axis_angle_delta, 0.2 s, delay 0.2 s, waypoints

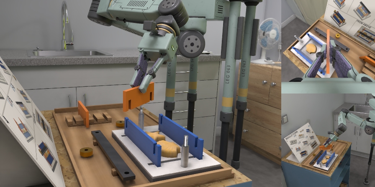R 741 128 959, 68 5 -73, 6 -100 0, 7. Base. Camera 1311 523 1095, -80 -56 -22, -57 82 2

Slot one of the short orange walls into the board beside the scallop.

position: 2.6 6.5 0.5; rotation: -0.02 -0.02 -1.00 17.4; gripper: 0.0
base: 0.0 0.0 0.0
